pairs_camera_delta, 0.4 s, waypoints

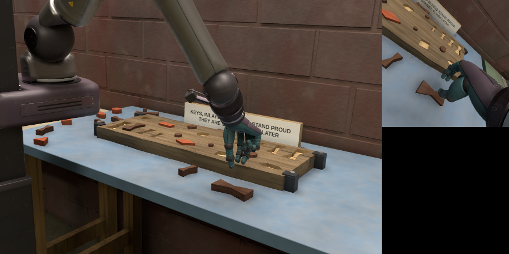R 117 86 1057, -3 96 27, 61 -20 77, 28, tips 15 25 125, 24 68 125, 7 69 125, -10 40 66, -22 39 59. Base. Camera 444, 3 -96 -27

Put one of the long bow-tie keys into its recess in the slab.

position x=-9 y=+67 z=+0 rotation rx=-0.1 ry=+1.5 rz=+0.5 grip=+1 thumb thumb_x=+0 thumb_y=+0 thumb_z=+0 index index_x=+0 index_y=+0 index_z=+0 middle middle_x=+0 middle_y=+0 middle_z=+0 ring ring_x=+0 ring_y=+0 ring_z=+0 little little_x=+0 little_y=+0 little_z=+0 | base forward=+0 left=+0 turn_left=+0.0
